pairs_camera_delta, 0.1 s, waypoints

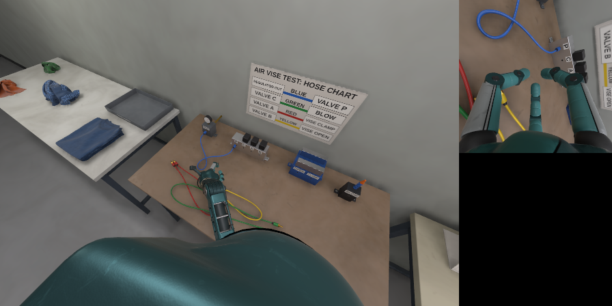R -66 87 843, 23 -31 92, 90 -30 -32, 23, tips 0 -20 152, 17 10 152, -17 10 153. Base. Camera 817, 0 -60 -80

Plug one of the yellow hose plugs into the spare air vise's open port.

position x=+1 y=+0 z=+2 rotation rx=-0.1 ry=+0.0 rz=+0.0 grip=+1 thumb thumb_x=+0 thumb_y=+1 thumb_z=+0 index index_x=+0 index_y=+0 index_z=+0 middle middle_x=+0 middle_y=+0 middle_z=+0 | base forward=-1 left=+0 turn_left=+0.0
